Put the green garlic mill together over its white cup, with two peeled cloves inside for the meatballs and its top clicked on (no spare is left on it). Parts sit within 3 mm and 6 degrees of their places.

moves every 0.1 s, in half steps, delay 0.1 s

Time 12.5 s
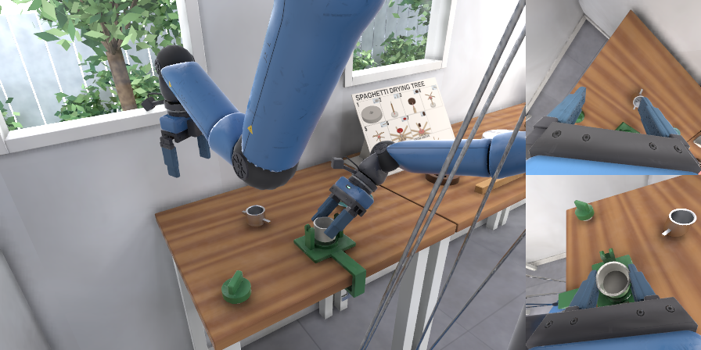C525 R527620421430566473464500593052e623555384 L452578433495599510555494583094e498548367

R500516500
R500512500
R500506500
hold
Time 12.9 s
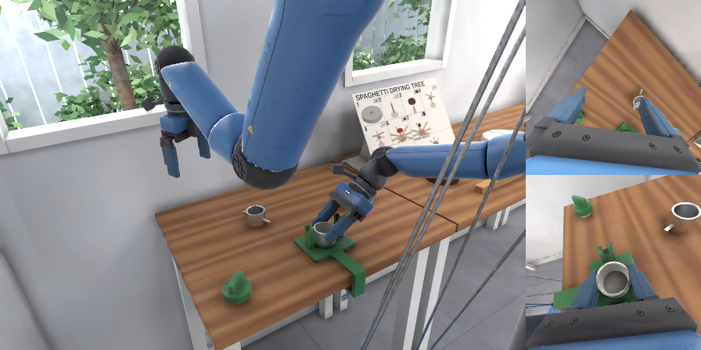C525 R527624421430566473464500593052e622555385 L452578433495599510555494583094e498548367

hold
R500502500500500500514
hold
hold
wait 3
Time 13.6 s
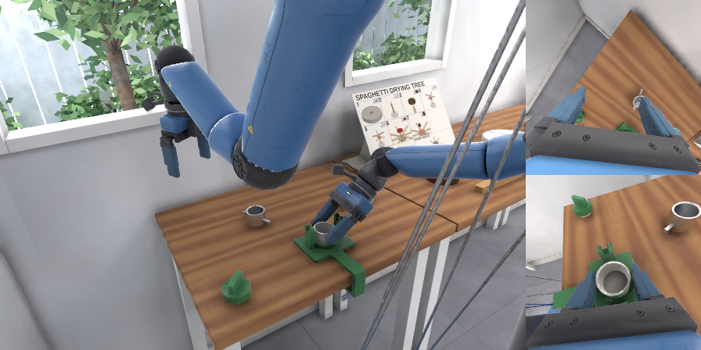C525 R527624421430566473464500593066e622556385 L452578433495599510555494583094e498548367

hold
hold
R501490501
R504478501
R506462503
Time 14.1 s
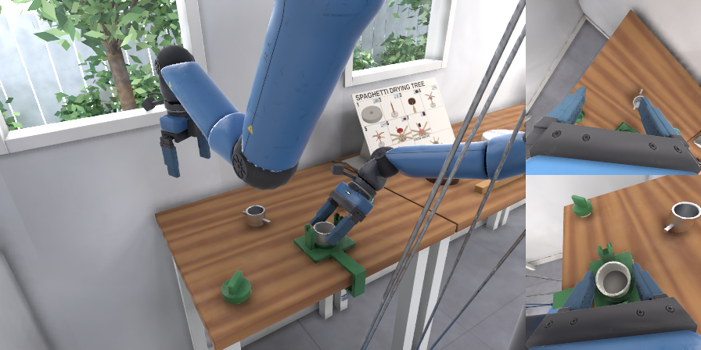C525 R527623421430566473464500593066e622555385 L452578433495599510555494583094e498548367

R504450504500500500508
R496448513500504500500
R483454523500510500500
R462470533500518500500
